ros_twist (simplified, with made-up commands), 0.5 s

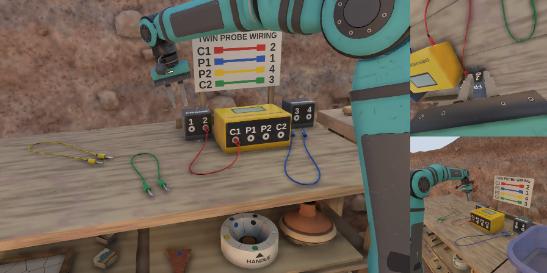R 564 481 157, 15 -16 -98, -20 96 -19, 23. Camera -267 306 355, 93 11 -35, 10 -99 -5

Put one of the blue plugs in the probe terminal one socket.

twist: {linear: {x: 0.030, y: -0.177, z: 0.001}, angular: {x: 0.10, y: -0.04, z: -0.16}}
gripper: {position: 0.026}
